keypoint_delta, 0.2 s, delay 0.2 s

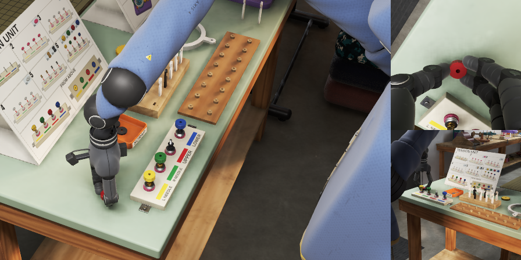R -142 1187 1012, 0 100 0, -29 0 96, 15, tips 0 -19 176, 15 19 178, -15 17 178. Base. Camera 2071, 4 69 72, 100 -6 0

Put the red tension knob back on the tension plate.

R500470500495499515504499487t500509497i500492497m500492498 B500500500
